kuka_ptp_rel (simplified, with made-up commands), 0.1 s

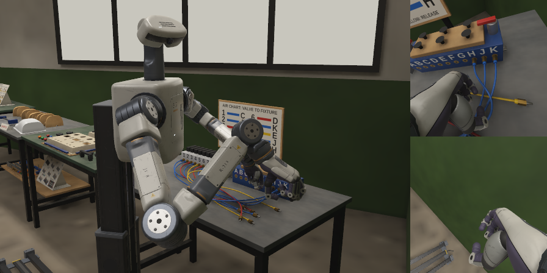R joints 27 38 -14 127 34 -104 32, 500 -256 317, 0 0 -100, 100 0 0, 16, tips 17 25 106, 17 69 108, 6 44 74, -10 41 66, -22 40 60. L joints -7 73 -29 110 29 -63 128, 401 458 73, 20 -28 -94, -22 -95 24, 16, tips 17 -25 106, 17 -69 108, 7 -44 74, -10 -40 66, -21 -39 60. Torso joints 884. Base. Camera 479 -1259 728, -19 96 -22, 98 20 0

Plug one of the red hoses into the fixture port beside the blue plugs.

R: GRIP(16.1)
L: PTP_REL {A1 0.08, A2 -0.74, A3 -1.59, A4 1.43, A5 -4.15, A6 -0.56, A7 -2.66}
L: GRIP(16.5)
